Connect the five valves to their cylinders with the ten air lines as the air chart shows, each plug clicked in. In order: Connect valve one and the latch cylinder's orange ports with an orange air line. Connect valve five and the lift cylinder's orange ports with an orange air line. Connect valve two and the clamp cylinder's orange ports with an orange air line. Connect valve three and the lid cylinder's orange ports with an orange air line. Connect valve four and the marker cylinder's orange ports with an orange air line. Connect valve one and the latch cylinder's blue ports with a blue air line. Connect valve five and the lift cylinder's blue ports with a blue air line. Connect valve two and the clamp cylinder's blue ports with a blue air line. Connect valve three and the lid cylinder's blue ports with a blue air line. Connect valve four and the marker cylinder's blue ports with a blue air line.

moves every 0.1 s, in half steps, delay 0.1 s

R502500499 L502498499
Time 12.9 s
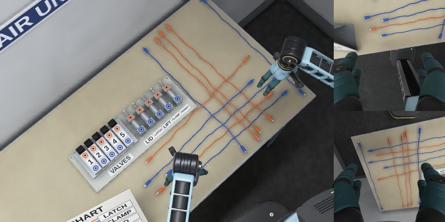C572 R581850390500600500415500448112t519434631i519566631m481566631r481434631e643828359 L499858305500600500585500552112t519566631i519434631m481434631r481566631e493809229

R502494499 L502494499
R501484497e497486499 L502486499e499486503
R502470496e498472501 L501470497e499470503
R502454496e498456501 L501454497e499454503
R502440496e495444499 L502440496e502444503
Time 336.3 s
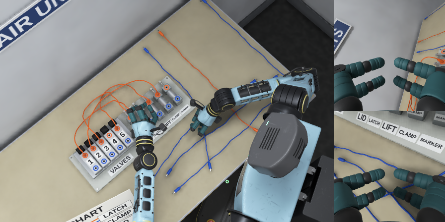C572 R511919369454586480532537587012t519486609i519514609m481515609r481486609e611869396 L462858372496510599546588493013t519514609i519485609m481485609r481515609e471843242

R630532525521520437500 L513554442430510503500
R624524523522516441500 L501556433430502503500
R611516521519512450500 L491556424429494501500
R585510516517508461500 L484552419429486501500
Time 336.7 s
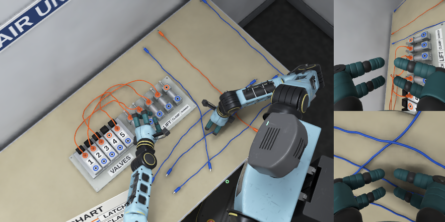C572 R532924374483598494550514586012t519486609i519514609m481515609r481486609e614866398 L465868363502545589544580458013t519514609i519485609m481485609r481515609e467810246

R558504513512504472500 L481548419433480499500
R532502507 L482540425442478499500e559388570
R515500503 L480534433449476499500e541434543
L480532438453472499500e524466525
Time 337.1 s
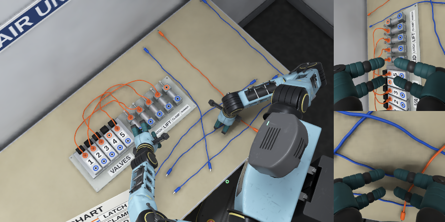C572 R541925376497600501553501585012t519486609i519514609m481515609r481486609e616864398 L464876352497570571548564440013t519514609i519485609m481485609r481515609e475786256

L479536436452464500500e514482520
L479540436451458498500e504498519
L486544439452454497500e497510523
L490546443456452495500e491522524
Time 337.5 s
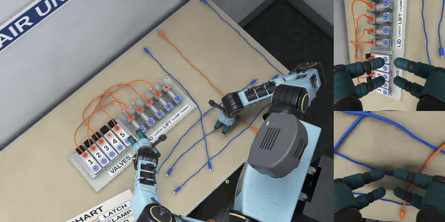C572 R542925376498600501553500585012t519486609i519514609m481515609r481486609e615864398 L460883340487588546562543435013t519514609i519485609m481485609r481515609e478782260

L494544450461452497500e490526527
L495538459467458498500e489528525
L496528470477466500500e490526519
L500520479484478500500e492522514
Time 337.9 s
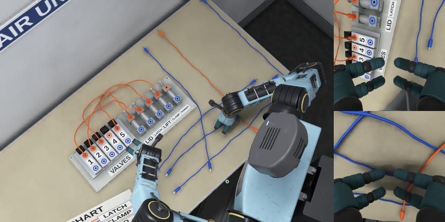C572 R542925376498600501553500585012t519486609i519514609m481515609r481486609e615864398 L459890332480596522578529445013t519514609i519485609m481485609r481515609e476786263

L500510488491486501500e495514507
hold
hold
hold
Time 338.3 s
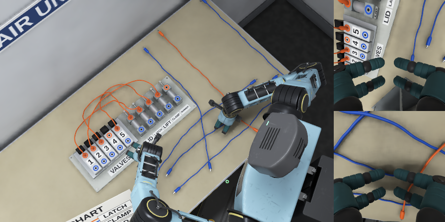C572 R542925376498600501553500585012t519486609i519514609m481515609r481486609e615864399 L458892330479597515583526450013t519514609i519485609m481485609r481515609e475788265

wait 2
L501500497
R501500497
L500502496
hold
R499500498 L501500497
hold
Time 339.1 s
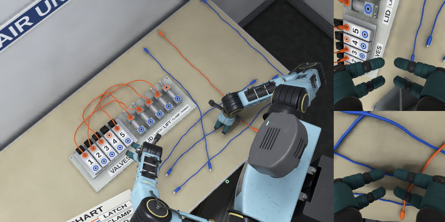C572 R542925376498600501553500585012t519486609i519514609m481515609r481486609e615865398 L458893330479597515583526450013t519514609i519485609m481485609r481515609e475788265

hold
hold
B499501495
B496503481
B492506463
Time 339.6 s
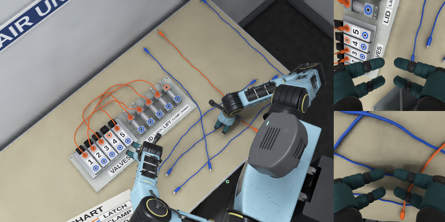C572 R542925376498600501554500584012t519486609i519514609m481515609r481486609e616865398 L458893331479597515582526449013t519514609i519485609m481485609r481515609e475789265

B489509448
B487511440
B487511438
B488510443
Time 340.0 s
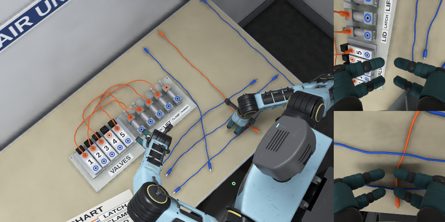C572 R558925374498600501567500574012t519486609i519514609m481515609r481486609e632865386 L468893343481596518573526437013t519514609i519485609m481485609r481515609e474788275

B490508454
B493505470
B498502487
hold
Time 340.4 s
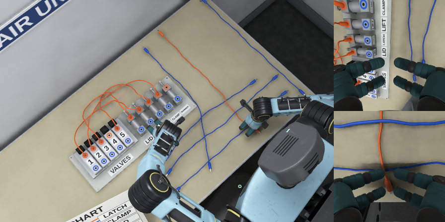C572 R569925371498600502575500566012t519486609i519514609m481515609r481486609e646865373 L477893351484597520565526429013t519514609i519485609m481485609r481515609e474789284

hold
hold
hold
hold
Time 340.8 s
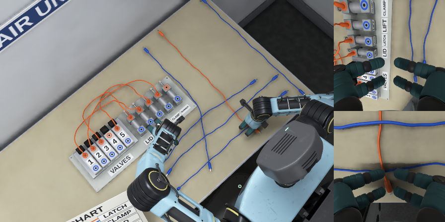C572 R569925372498600501575500566012t519486609i519514609m481515609r481486609e646865372 L476893352484597520565526429013t519514609i519485609m481485609r481515609e474789284

Le481522488
L502500499e456556468
Le438592453
Le437614446
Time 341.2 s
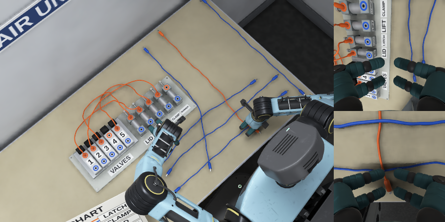C572 R569925372498600501575500566012t519486609i519514609m481515609r481486609e646865372 L477893352484597520565526428013t519514609i519485609m481485609r481515609e472791282

Le447622443
Le460632451
Re497500499 Le474632455
Le488632463
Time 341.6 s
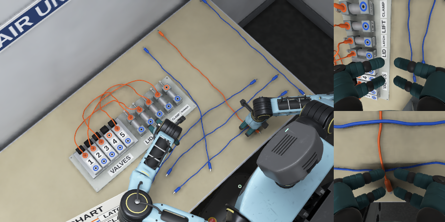C572 R569925372498600501575500566012t519486609i519514609m481515609r481486609e646865372 L477893352484597520565526428013t519514609i519485609m481485609r481515609e462810274

Le502632471
Le514632476
Le526630481
Le537628488
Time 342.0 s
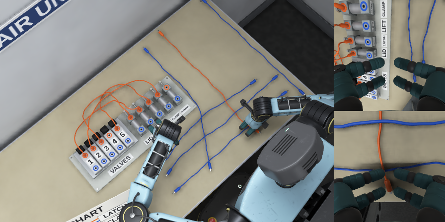C572 R569925372498600501575500566012t519486609i519514609m481515609r481486609e646865372 L477892352484597520565526428013t519514609i519485609m481485609r481515609e461831268

Le550626494
L500502496e550604499
Le535566501
hold
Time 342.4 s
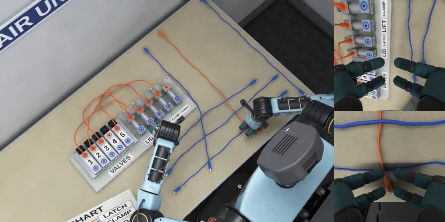C572 R569925372498600501575500566012t519486609i519514609m481515609r481486609e646865372 L476893352484597520565526429013t519514609i519485609m481485609r481515609e468851267

L502500499
hold
hold
hold
R496500498500490500500
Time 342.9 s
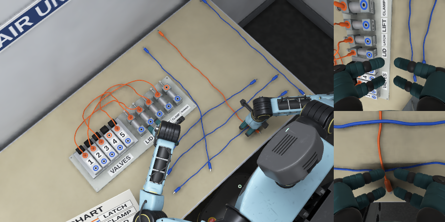C572 R569925372498600501575500566012t519486609i519514609m481515609r481486609e646865372 L476893352484597520565526429013t519514609i519485609m481485609r481515609e470855267

R494502497500482500500
R491504496500474500500
R490506494500472500500
R490506494500470500500
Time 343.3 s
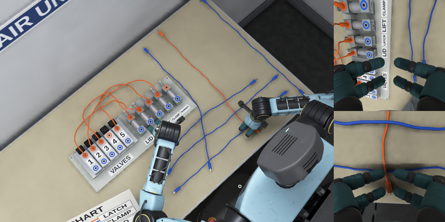C572 R568926371498600501568500573012t519486609i519514609m481515609r481486609e645865373 L476893352484596521565526429013t519514609i519485609m481485609r481515609e470855267

R490506494500472500500
R494510497500480500500
R498516497
R499520498
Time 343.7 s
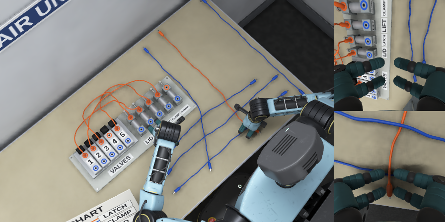C572 R566927371498600501558500582012t519486609i519514609m481515609r481486609e643866375 L476893352484596521565526429013t519514609i519485609m481485609r481515609e470855267

R501520497
R504518495
R509514495
R510510497
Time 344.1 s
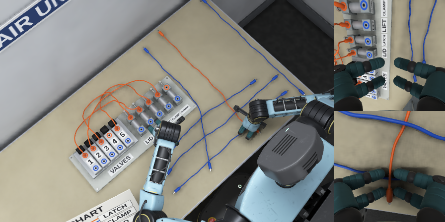C572 R566930371498600501556500583012t519486609i519514609m481515609r481486609e643866375 L476893352484596521565526429013t519514609i519485609m481485609r481515609e470855267

R510508501
Rr500499501
hold
hold
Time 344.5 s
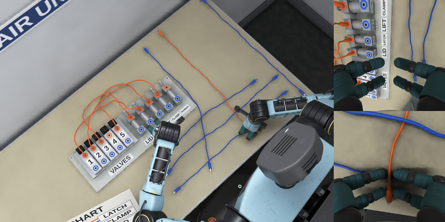C572 R567931371498600501556500583012t519486609i519514609m481514608r481486608e644866374 L476893351484596521565526429013t519514609i519485609m481485609r481515609e470855267

hold
Rt500504501i500496501m500496502r500504502
Rm500496501r500504501
R504506500t500505500i500496500m500496501
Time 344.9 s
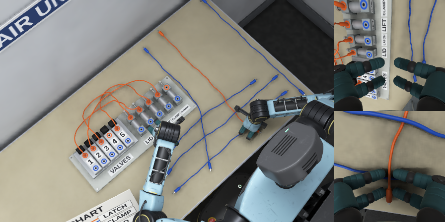C572 R567931371498600501556500583008t519488609i519512609m481512608r481487608e644866375 L476893351484596521565526429013t519514609i519485609m481485609r481515609e470855267

Rt500505500i500495500m500502501r500498501
Rt500505500i500495500
Rt500505500i500495500
Rt500505500i500495500
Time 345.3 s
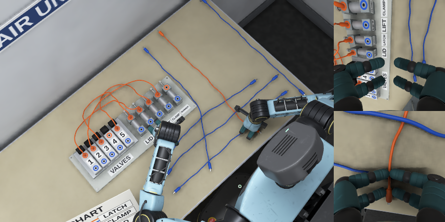C572 R567931371499600501556500583000t519492609i519508609m481512608r481487608e644866375 L476893352484596521565526429013t519514609i519485609m481485609r481515609e470855267

Rt500501499i500499499m500499500r500501500
Rt500502498i500496497m500496498r500504498
Rt500503497i500494496m500494497r500506497
Rm500495498r500505498
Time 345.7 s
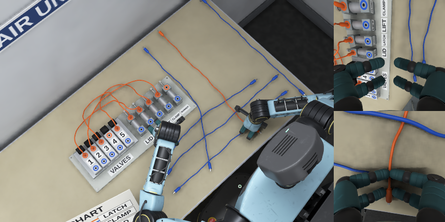C572 R567931371498600501556500583000t519494609i519508609m481512608r481487608e644865375 L476893352484596521565526429013t519514609i519485609m481485609r481515609e470855267

R504504500
R503500498
R502498499
R502494499
R502486499
R502480499
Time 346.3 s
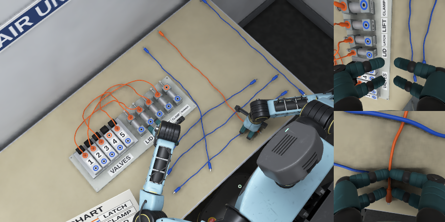C572 R567931371498600501556500583000t519493609i519507609m481511608r481488608e644865375 L476893352484597521565526429013t519514609i519485609m481485609r481515609e470855267

R502476499
R502474499
R501476497
R501478497
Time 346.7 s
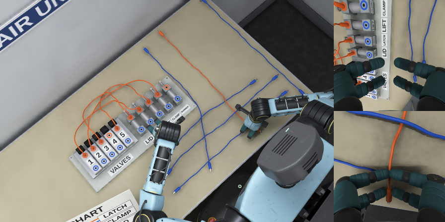C572 R568927371498600501556500583000t519493609i519507609m481511608r481488608e644864375 L476893352484596521565526429013t519514609i519485609m481485609r481515609e470855267

hold
hold
hold
hold
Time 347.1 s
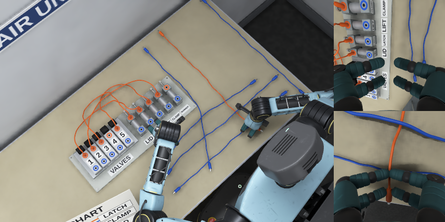C572 R568925371498600501556500583000t519493609i519507609m481511608r481488608e645864376 L476893352484596521565526429013t519514609i519485609m481485609r481515609e470855267

R509496492497500499500 L502500492
R519492485492500498500e511482507 L504502484499500498500
R533484474484502496500 L507504468495500496500
R547474466473504493500 L509506456494500494500
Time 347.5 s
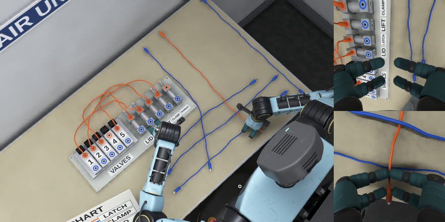C572 R569924370499600498556502582000t519493609i519507609m481511608r481488608e645863376 L476893350484597520565526429013t519514609i519485609m481485609r481515609e470855266

R548464463462508490500 L512508445492500493500
R545456465453512486500 L514510436491500492500
R530450476450516485500 L515512434491502492500
R517444486447518484500 L514512432491502492500
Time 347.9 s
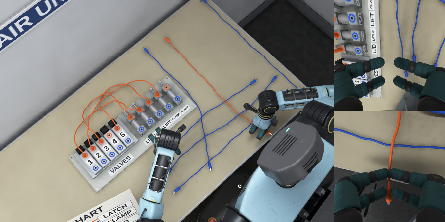C572 R577918364504597477561516578000t519493609i519507609m481511608r481488608e650856378 L478894342488598516566520428013t519514609i519485609m481485609r481515609e469856260

R506440494446520487500 L514512432491500492500
R499434498446522490500 L516512431488500491500
R496430500445526492500e494502506 L516512431488500491500
R494424501446528494500e501488513 L516512431488500491500
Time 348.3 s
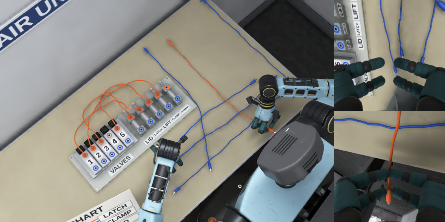C572 R578908362506586449571532563000t519493609i519507609m481511608r481488608e650856378 L481897331492599511566513426013t519514609i519485609m481485609r481515609e469856252

R495418503449532499500e509484504 L516512431490500490500
R494410501451534503500e516490488 L514510432490500490500
R494402501455536510500e529488474 L513510435491502492500
R496392500458536519500e532496456 L513510439492502493500
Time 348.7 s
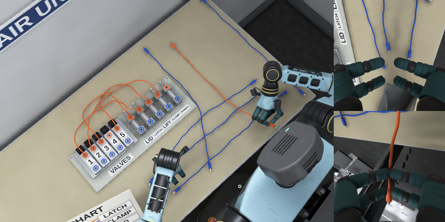C572 R576894362494569427580547538000t519493609i519507609m481511608r481488608e651854378 L483899320498600505567506426013t519514609i519485609m481485609r481515609e469855243

R497386499467534531500 L512508452493500495500
R501386497476530542500 L509504467495500496500
R503394498487522549500 L505502481
R502402499494516554500
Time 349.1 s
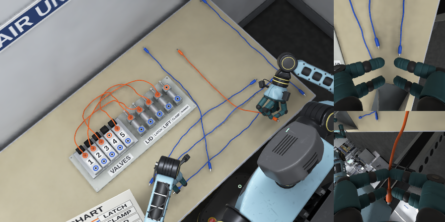C572 R575876362469552420575565514000t519493609i519507609m481511608r481488608e657855369 L485900312500600502566501425013t519514609i519485609m481485609r481515609e470854237

R499412498501510557500
R496418500503506558500
R492420502504504560500
R490420503504502560500
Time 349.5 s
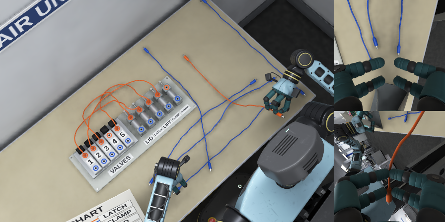C572 R574861363450540423552585511000t519493609i519507609m481511608r481488608e657860357 L485900312501600502566501425013t519514609i519485609m481485609r481515609e470853236

R487418505503502561500
R485414506501500562500
R481406506496500562500
R478398506494498561500
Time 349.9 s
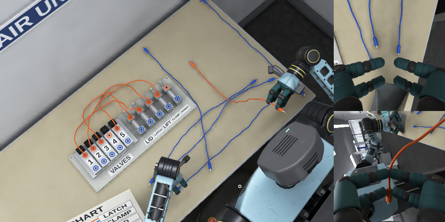C572 R572849364440526424525596513000t519493609i519507609m481511608r481488608e653866354 L485900312501600502566501425013t519514609i519485609m481485609r481515609e470853236

R475384505491498561500e439544530
R476374502487496558500e433542543
R477362500483494554500e432532555
R480356493480494549500e441516566
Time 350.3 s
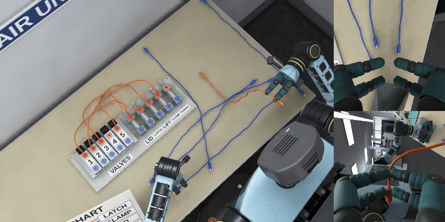C572 R568828365437499423489599508000t519493609i519507609m481511608r481488608e644872359 L485900312501600502566501425013t519514609i519485609m481485609r481515609e470853236

R482352489480494541500e435508576
R482350485481494536500e408512585
R480348481486492531500e384504595
R475352477488492528500e385484601
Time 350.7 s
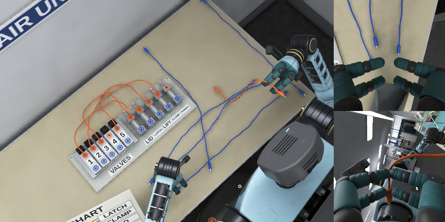C572 R564804363442479421467594499000t519493609i519507609m481511608r481488608e634874372 L485900312501600502566501425013t519514609i519485609m481485609r481515609e470853236

R460366467492490518500e391462604
R442386455496488509500e411440602
R413424444503488498500
R389462439510490490500
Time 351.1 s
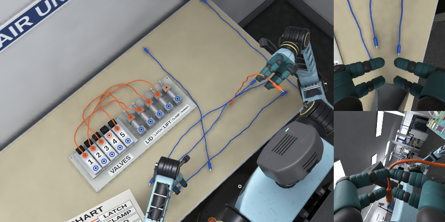C572 R557782358450472418459591493000t519493609i519507609m481511608r481488608e616869390 L485900312501600501566501425013t519514609i519485609m481485609r481515609e470853236

R370490439519494485500
R362506441527496482500e423408563
R357512444534498483500e403406551
R356516447538500483500
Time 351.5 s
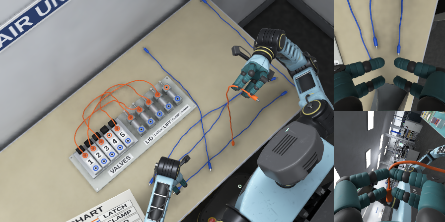C572 R536780348454485413467594501000t519493609i519507609m481511608r481488608e605854403 L485900312501600501566501425013t519514609i519485609m481485609r481515609e470853236

R356518447545502481500
R362520448551504480500
R375522454555504480500
R393522462556504482500
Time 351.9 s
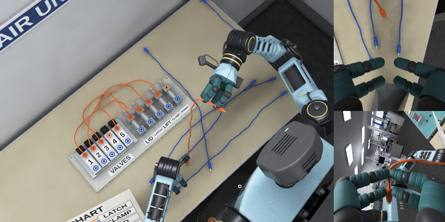C572 R513784340455511411476594524000t519493609i519507609m481511608r481488608e586838407 L485900312501600501566501425013t519514609i519485609m481485609r481515609e470853236

R421522474553504484500
R447518484545504486500
R473514493533504490500
R487508498524504493500
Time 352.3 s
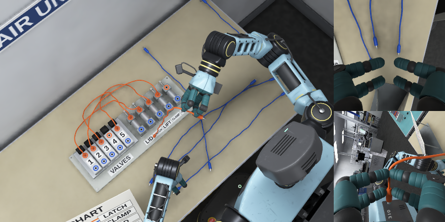C572 R500788337457539418485586549000t519494609i519507609m481511608r481488608e572823405 L485900312501600502566501425013t519514609i519485609m481485609r481515609e470853236

R497504499
hold
R502500499503502501500
hold
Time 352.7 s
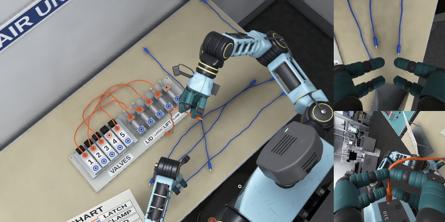C572 R499789337457546422488582555000t519494609i519507609m481511608r481488608e570818404 L485900312501600502566501425013t519514609i519485609m481485609r481515609e470853236

hold
hold
hold
hold
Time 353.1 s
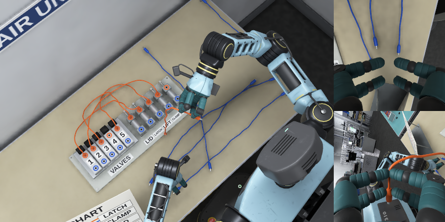C572 R498789337457546423488582556000t519494609i519507609m481511608r481488608e570818404 L485900312501600502566501425013t519514609i519485609m481485609r481515609e470853236

R504498500 L503500501
hold
hold
hold
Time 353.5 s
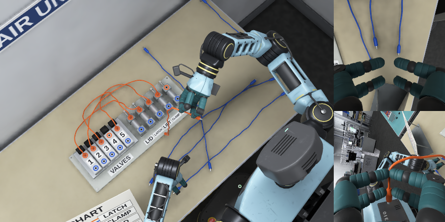C572 R499789337457546423488582556000t519494609i519507609m481511608r481488608e570818404 L485900312501600502566501425013t519514609i519485609m481485609r481515609e470853236

hold
hold
hold
hold
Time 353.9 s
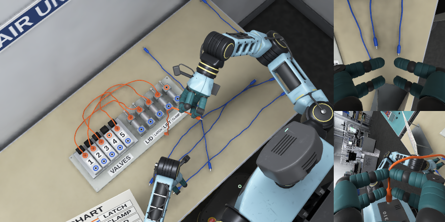C572 R499789337456546423488582556000t519493609i519507609m481511608r481488608e570818404 L485900312501600502566501425013t519514609i519485609m481485609r481515609e470853236

hold
hold
hold
hold
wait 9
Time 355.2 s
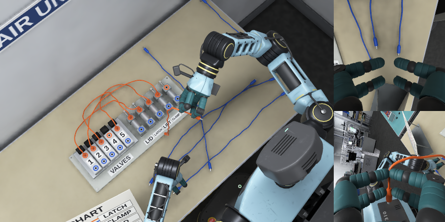C572 R499789337457546423488582556000t519493609i519507609m481511608r481488608e570818404 L485900312501600502566501425013t519514609i519485609m481485609r481515609e470853236

hold
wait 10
R503490498
R500482496
R492478491
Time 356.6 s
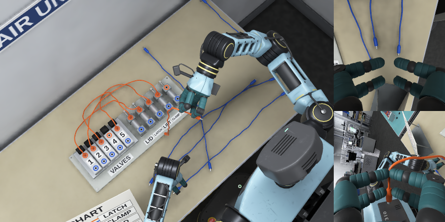C572 R499788337457546423488582556000t519494609i519507609m481511608r481488608e570818404 L485900312501600502566501425013t519514609i519485609m481485609r481515609e470853236

R486478483 L502498499
R474484476
R469490470
R462496466
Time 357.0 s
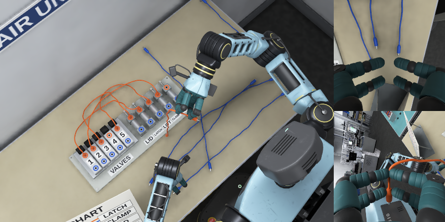C572 R495785334457546423488582556000t519494609i519507609m481511608r481488608e567815402 L485900312501600502566501425013t519514609i519485609m481485609r481515609e470853236

R460500463
R460504463
R461506465
R469508470
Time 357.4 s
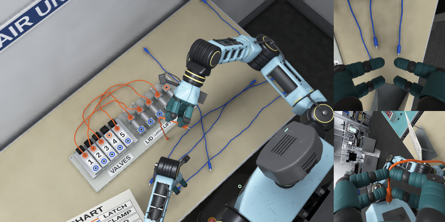C572 R488786328457546423488582556000t519494609i519507609m481511608r481488608e562813398 L485900312501600502566501425013t519514609i519485609m481485609r481515609e470853236

R474510476
R484510484
R491508492
R497506495
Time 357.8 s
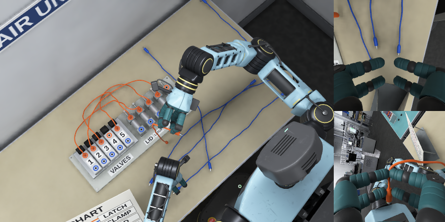C572 R484787324457546423488582556000t519494609i519507609m481511608r481488608e558812395 L485900312501600502566501425013t519514609i519485609m481485609r481515609e470853236

hold
hold
hold
hold
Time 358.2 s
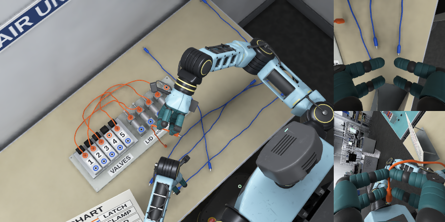C572 R483788324457546423488582556000t519494609i519507609m481511608r481488608e558813395 L485900312501600502566501425013t519514609i519485609m481485609r481515609e470853236

hold
hold
hold
hold
